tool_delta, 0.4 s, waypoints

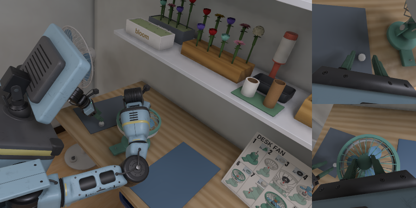R 31 750 971, 19 80 56, 95 0 -32, 41. L -181 893 1076, 58 78 24, 38 0 -93, 50. Base. Camera 967, 8 58 81, 99 -14 0

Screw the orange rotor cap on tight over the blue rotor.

R495498507499499499490 L500500500
